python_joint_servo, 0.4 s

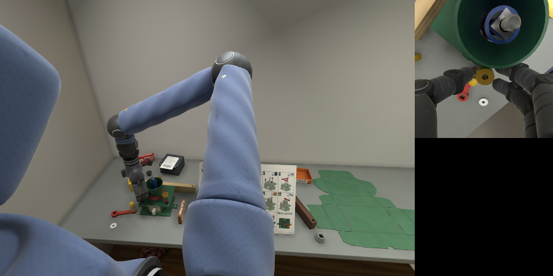R joints 112 0 -112 110 -61 13 -26, 580 190 125, 1 1 -100, -71 -70 -1, 29, tips 0 -27 176, 15 25 177, -15 24 177. Torso joints 686. Base. Camera 10 -239 798, 84 16 -51, 19 -98 -1
arm.servo_j([1.961, -0.001, -1.963, 1.923, -1.072, 0.223, -0.446])
arm.gripper.move(0.029)
arm.move_thumb(0.000, -0.027, 0.176)
arm.move_index(0.015, 0.025, 0.177)
arm.move_middle(-0.015, 0.024, 0.177)
torso.move(0.686)
base.move(0.000, 0.000, 0.000)

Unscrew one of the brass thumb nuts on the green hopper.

arm.servo_j([1.941, 0.037, -1.951, 1.930, -1.099, 0.209, -0.270])
arm.move_thumb(0.000, -0.026, 0.177)
arm.move_index(0.015, 0.026, 0.178)
arm.move_middle(-0.015, 0.026, 0.178)
